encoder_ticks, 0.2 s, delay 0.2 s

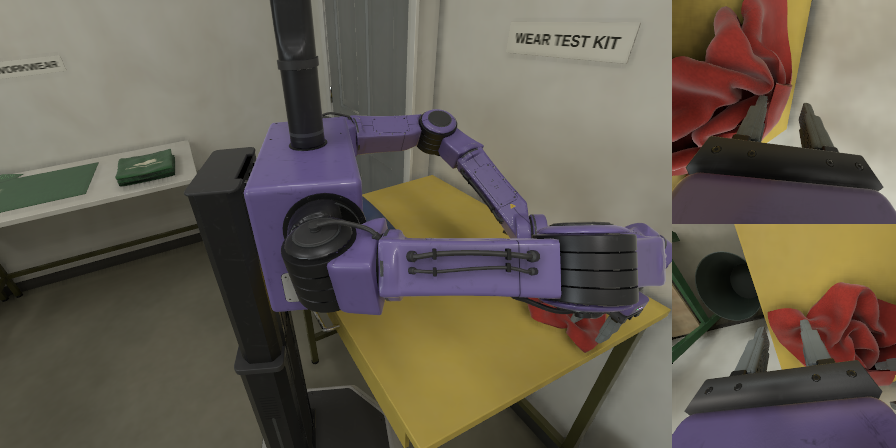R joints 98 19 55 67 -43 -74 39, 597 -126 896, -3 8 -100, -34 94 8, 45. L joints 90 9 63 80 -112 -88 44, 642 52 926, 71 28 -64, 62 19 76, 46. Torso joints 802. Base. Camera 89 -605 1502, 0 85 -53, 100 -4 -8
3165,2266,2671,2809,1562,1211,2487,45,3076,2151,2767,2957,778,1046,2549,46,802,0,0,2048

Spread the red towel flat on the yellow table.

3165,2266,2671,2808,1562,1211,2486,45,3060,2139,2757,2907,760,1089,2520,46,802,0,0,2048
